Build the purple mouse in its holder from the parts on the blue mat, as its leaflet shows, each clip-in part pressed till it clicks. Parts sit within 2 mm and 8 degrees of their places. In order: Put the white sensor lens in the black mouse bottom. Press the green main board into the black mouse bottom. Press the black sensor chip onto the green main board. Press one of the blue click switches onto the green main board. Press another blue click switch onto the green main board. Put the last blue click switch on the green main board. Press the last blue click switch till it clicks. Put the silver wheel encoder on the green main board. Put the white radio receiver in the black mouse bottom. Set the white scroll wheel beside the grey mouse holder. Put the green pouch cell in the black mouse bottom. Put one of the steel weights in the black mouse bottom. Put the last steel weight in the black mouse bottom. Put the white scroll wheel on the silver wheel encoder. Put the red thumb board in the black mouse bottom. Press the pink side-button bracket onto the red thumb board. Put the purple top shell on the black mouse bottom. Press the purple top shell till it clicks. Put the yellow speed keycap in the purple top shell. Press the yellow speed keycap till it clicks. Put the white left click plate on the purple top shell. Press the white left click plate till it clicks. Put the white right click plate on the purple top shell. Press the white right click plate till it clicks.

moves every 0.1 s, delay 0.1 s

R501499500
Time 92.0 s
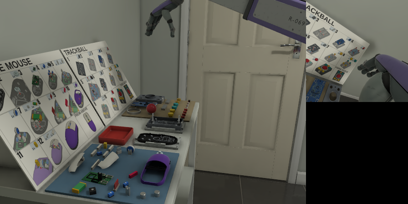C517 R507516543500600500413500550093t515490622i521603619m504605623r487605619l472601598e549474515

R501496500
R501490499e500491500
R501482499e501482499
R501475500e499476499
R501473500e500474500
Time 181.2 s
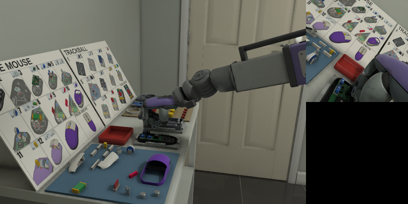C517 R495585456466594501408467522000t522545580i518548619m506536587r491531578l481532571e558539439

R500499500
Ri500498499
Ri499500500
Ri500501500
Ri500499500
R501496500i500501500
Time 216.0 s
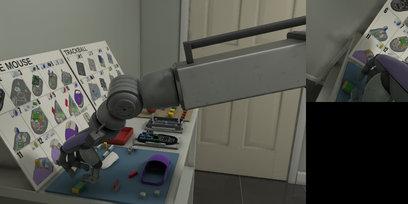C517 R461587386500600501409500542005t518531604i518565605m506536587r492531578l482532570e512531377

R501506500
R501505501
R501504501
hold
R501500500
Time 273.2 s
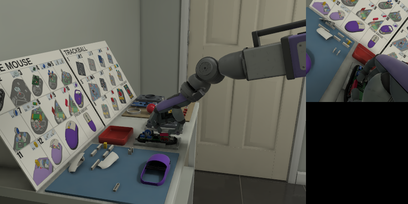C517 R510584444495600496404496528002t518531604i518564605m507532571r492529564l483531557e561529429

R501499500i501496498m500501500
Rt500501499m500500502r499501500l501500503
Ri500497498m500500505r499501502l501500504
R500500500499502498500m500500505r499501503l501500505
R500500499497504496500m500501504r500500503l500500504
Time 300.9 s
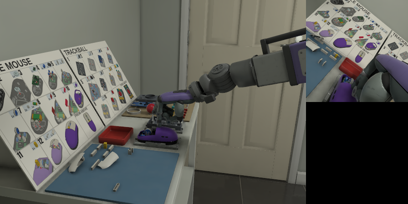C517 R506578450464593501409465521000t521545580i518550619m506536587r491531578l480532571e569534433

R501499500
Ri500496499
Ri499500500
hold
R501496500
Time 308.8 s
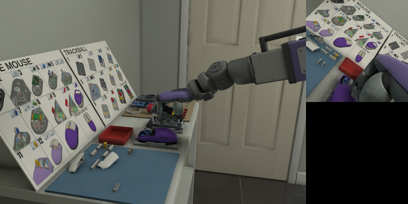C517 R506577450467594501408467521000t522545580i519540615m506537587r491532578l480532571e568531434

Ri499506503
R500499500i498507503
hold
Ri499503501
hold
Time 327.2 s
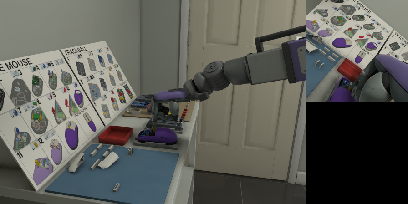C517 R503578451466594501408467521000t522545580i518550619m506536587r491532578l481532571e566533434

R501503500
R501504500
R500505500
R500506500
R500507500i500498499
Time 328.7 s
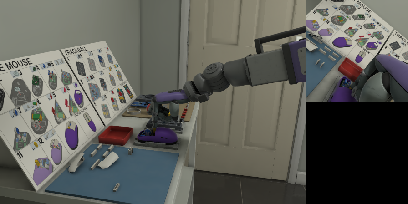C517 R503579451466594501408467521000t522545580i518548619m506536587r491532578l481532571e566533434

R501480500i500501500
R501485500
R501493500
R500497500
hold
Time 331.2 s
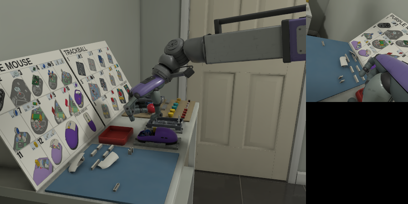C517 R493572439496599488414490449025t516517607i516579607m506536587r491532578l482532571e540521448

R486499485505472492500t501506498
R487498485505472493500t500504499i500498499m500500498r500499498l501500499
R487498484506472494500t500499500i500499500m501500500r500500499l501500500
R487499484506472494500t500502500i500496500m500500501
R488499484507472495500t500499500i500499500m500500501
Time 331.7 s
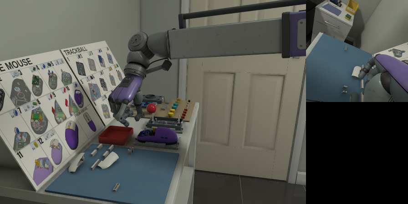C517 R486572431512599500450506414014t517524604i517572605m507536586r491531578l482532570e515518447

R488499484508472496500t500503499i500496499m500499498r500499498l501500499
R488500484508473497500t500502500i500498500m500501500r500499500l500500501
R488502484508473498500t500501500i500498500m500501500l500500501
R490504484508472499500t501503499i501496499m500499498r500500497l501500498
R491506485508473500500t500499500i500499500m500500501r500501500l501501500
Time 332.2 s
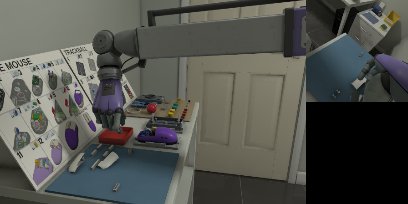C517 R479573424513597521499521402010t517527604i518568605m506536586r491531578l481532570e494516433

R492509487509473500500t501500500i500501500m500500501
R493511488509473501500t500500501r500500501
R494512489508472502500
R496514490508472503500
R497515492508473504500
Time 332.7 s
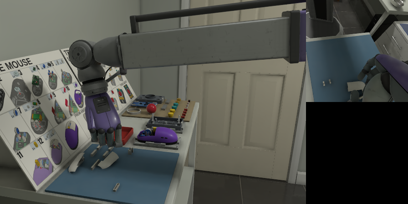C517 R474579418495592538546536419009t517528604i518568605m506536587r491531578l482532570e485519415

R498515493507475505500
R500511496505481504500
R501504498502491502500
hold
hold
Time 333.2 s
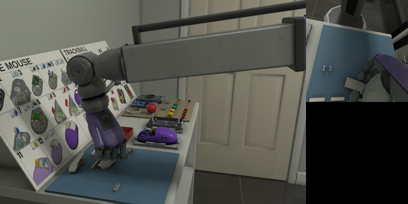C517 R472585415477588542566545440009t517528604i518568605m506536587r491531578l482532570e487524404

hold
R502503502
R503507504
R503509503
R502509501
R502507500
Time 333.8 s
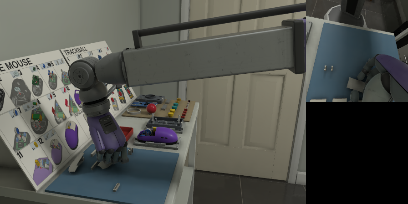C517 R473587416477588542566545440009t517528604i518568605m506536587r491531578l482532570e488527405

R501505501
R501503501
hold
R501500500
hold
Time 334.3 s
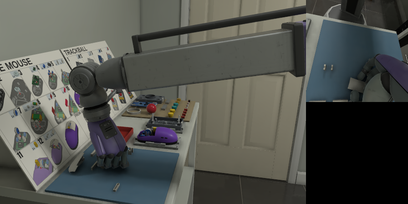C517 R473590416477588542566545440009t517528604i518568605m506536587r491531578l482532570e488529405

hold
Rt500502500i500499501
Rt500505499i500496500
Rt500501499i499500500
R501500501t500503499i500498499m500500499r500500498l501500499
Rt501504498i501497498m500499496r500499496l501499497
Rm500498496r500499496l501499496
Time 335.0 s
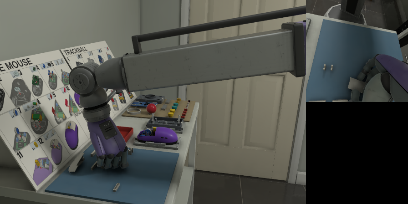C517 R473591416477588542566545440006t517530604i518566605m506536586r491531578l482532570e488530405

R501499500m500498496r500499496l501499496
R502495500500501500500i500497499m500498496r500499496l501500497
R502490501500504500500m500499496r500499496
R502483502500507500500t500503500i500497500r500500496l501500499
R503478503500511500500t500503500i501496499m500500497l501500499
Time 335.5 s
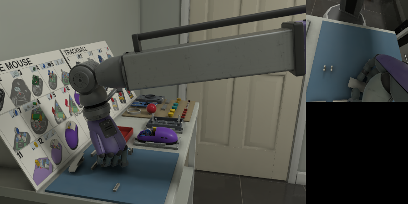C517 R473589416479588542565545438002t518532603i518565604m507533580r492530572l483531564e488528405

R509477511499518500500t500504499i501495498m500500497r500500496l501500498
R515480519499525499500i501496499
R519487525499528499500r500500498l501500500
R521495528499528499500m500500501
R522499530498528500500i500496498l501500502
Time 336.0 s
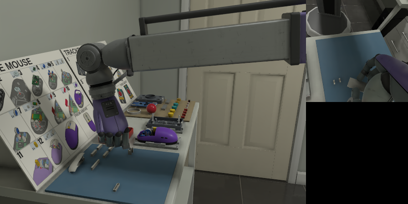C517 R478580422493589546543544421001t518533603i519564605m507534576r492530569l483531561e491520415

R523499531498529500500
R523499530498528500500t500504499m500500499l501500501
R523499530498528500500r500500498l501500500
R523500529499528500500m500500498r500500497l501500499
R521501528499526500500t500503499m500499498r499500496
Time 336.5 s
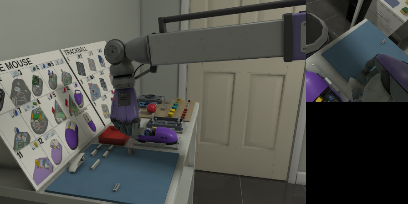C517 R491579439518590539494541409001t518533604i518564605m507533576r492530569l483531562e503520436

R516505520499518500500
R511507513500510500500r499500498
R506505506500505500500r500500499
Rt500502499i501497498m500501501l501500502
Rm500501502r499500500
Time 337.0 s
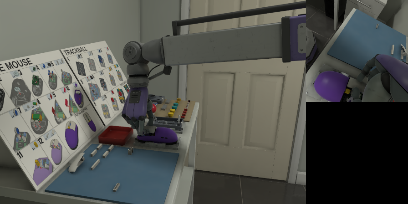C517 R498582448529591531467540414000t518533604i518564605m507533574r492530567l483531560e512522446

hold
Rt500503499
R500499500503501500500t500504499i500496498m500500499r500500498
R500500500506503500500l501500500
R500500500507504501500m500499498r500500497l501500499
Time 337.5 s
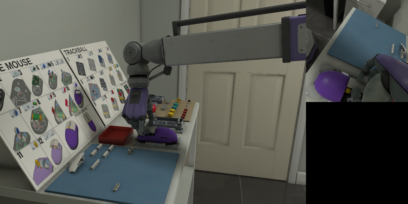C517 R498582448530590532466541415001t518533604i518564604m507533576r492529569l483531561e511522446

R501500500507503500500m500499498r500500497
R501500500506502500500r500500497l501500499
R500500499505500499500
R501501499
R501501499501500500500
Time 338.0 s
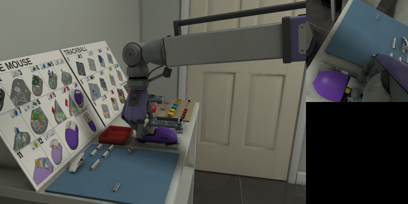C517 R498583448532586541463551422000t518532604i518563604m507532573r492529566l483531559e512522441

R502501500
R503501500
R503500499
R502501498499500500500
R501501500497500501500
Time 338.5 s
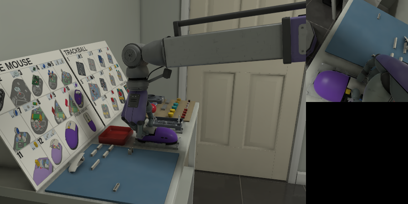C517 R498583448532585541463551422001t517532605i518563604m507532573r492529566l483531559e512522440

R501501501494500502500i500498500m500500501r499500499l501500501
R501502501493499502500r499500500l501500502
R502503501494497502500t501504498
R502503501496498501500m500501502
Rr500500501l501501502
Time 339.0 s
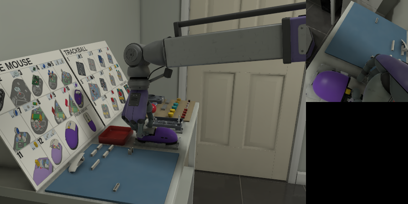C517 R498584448529589534464544418000t517532604i518563604m507532574r492529567l483530560e512523444

hold
Rr500500499
Rm500500499l501500500
R502500500
R502499500r500500498
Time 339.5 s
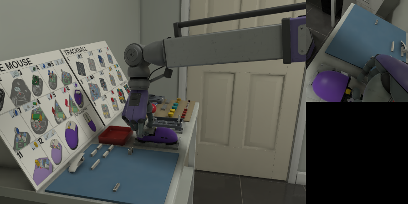C517 R498584448529590533464542417001t517533603i518563604m507533575r492529568l483531561e512524445

R502498501
R501496501
R501495501t500502500m500500501r499500500l501500502
R501495500t500501500i500498499m500500503r499500501l501500503
Ri500499499m500501504r500500502l500501504
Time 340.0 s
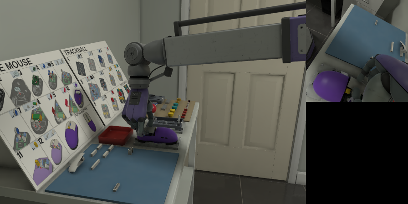C517 R498583448529590533464542417000t517533604i518563605m507533575r492529568l483531560e512522445

Rm500501504r500501503l500501504
Rm500501504r500501503l500501504
Rm499501504
Ri500500501r500500502l501500503
R501499500502500500500m500501502
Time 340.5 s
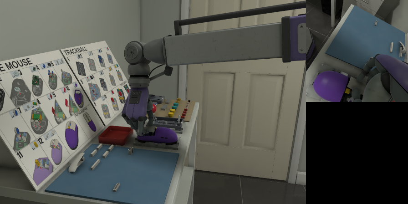C517 R498582448529590533464542417001t517533604i518563604m507534581r492530573l482531565e513522445

R500500500504499500500
R499500499506499501500i500499499l500501501
R499500499506500501500m500500501r499500500l500501501
R500500499505500500500
R501501499505500499500m500500501l500500502
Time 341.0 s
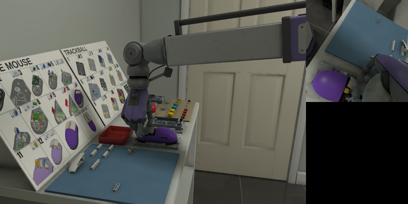C517 R497583448528587540464548420001t517533604i518563605m507535583r492530575l482532567e512522441

R501501500t500499500m499501503r500501503l500501502
R501501500l500501502
R502501500m500501503l500501502
R502500500
Rt501499501
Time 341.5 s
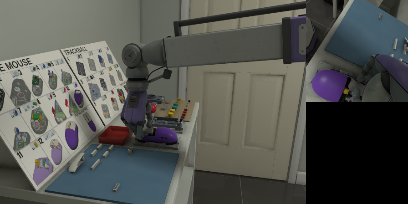C517 R497583448529585543464552422001t517533603i518563604m506536586r491531578l482532570e512522439

R501499500t501498502i500501501
Rt501495502i500503501
Rt500495502
Rt500496501
Rt500498500
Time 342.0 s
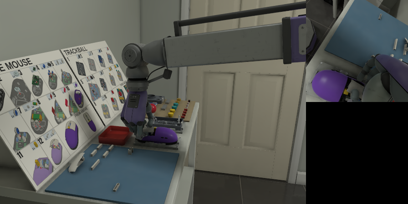C517 R497583448529585543464552422007t518529605i518565605m507536587r491531578l482533570e512522439

R501497500
R501495500t500502499
R499496499499499502500
R497499497497498505500
R495503495496498508500
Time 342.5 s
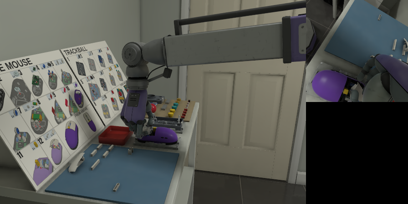C517 R497582448528586543464551422007t518528604i518566605m507536587r491531578l482533570e512522439

R495505494495497508500
R497505496496498506500
R499504499
hold
hold
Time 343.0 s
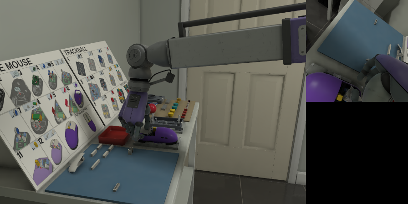C517 R494584445518591538462542418007t518529603i518566605m507536587r491532578l482533570e515523440

Rt499501501
R501503501
R501505501
R501507501t499499502
R502507501
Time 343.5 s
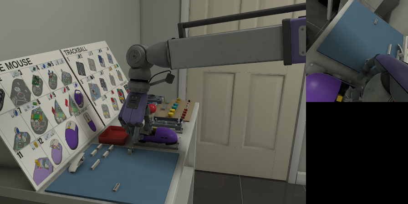C517 R494585445518591538462542418005t517531603i518566605m507536587r491532578l482533570e515524440

R502508502
R503509502t501497504
R503510502t502497504
R501499501500500500500t503496505
R501499502t504496505
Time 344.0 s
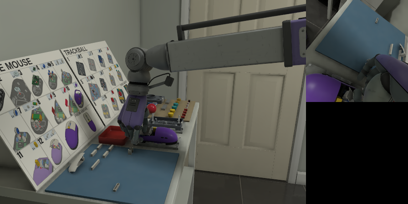C517 R493587444518590539462543418005t515531602i518566605m507536587r491532578l482533570e514525439

R501500502t503498502
hold
hold
hold
hold
R502502501t502499500
